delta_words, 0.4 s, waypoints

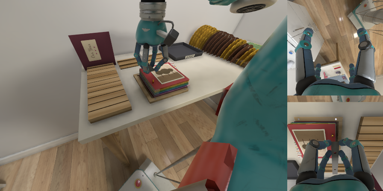R 21 164 291, 1 100 -1, -93 1 38, 29, tips 0 -21 122, 22 0 122, 0 21 122, -21 0 122. L -519 -99 -222, 0 100 -1, 71 1 71, 126, tips 0 73 123, 73 0 123, 0 -73 123, -73 0 123. Base. Head -45 46. Camera 248, 0 72 70, 100 0 0

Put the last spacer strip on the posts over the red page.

R right 18 down 26 near 26 tipaway 0 close 15t500503499i496500498m500495498r505500498 L right 0 tipaway 0 B500500500 E501500
